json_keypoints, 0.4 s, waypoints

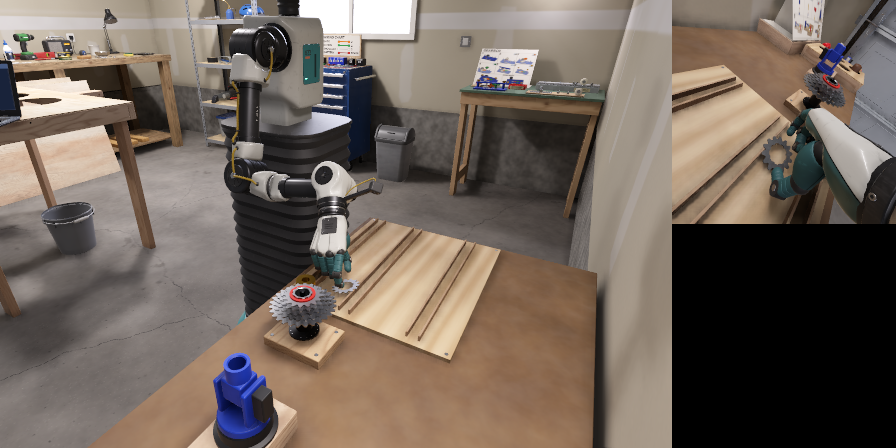R 443 -423 814, 24 0 -97, 32 -94 8, 36, tips 15 12 112, 15 82 113, 6 43 75, -10 40 66, -22 39 59. Base. Camera 801 -1041 1300, -47 76 -44, 85 52 0
{"arm": {"points": [414.8, -423.6, 930.9, 434.5, -396.8, 812.3, 452.4, -449.5, 816.5], "thumb": [15.0, 11.8, 111.6], "index": [14.9, 81.8, 112.6], "middle": [6.3, 43.4, 74.7], "ring": [-10.0, 40.5, 66.1], "little": [-21.6, 38.6, 59.5]}, "base": [0.0, 0.0, 0.000]}

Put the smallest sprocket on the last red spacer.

{"arm": {"points": [416.3, -423.8, 911.7, 435.9, -397.2, 793.1, 453.8, -449.7, 797.3], "thumb": [14.5, 12.0, 111.3], "index": [14.9, 81.9, 112.7], "middle": [6.3, 43.5, 74.8], "ring": [-10.1, 40.5, 66.3], "little": [-21.4, 38.6, 59.5]}}
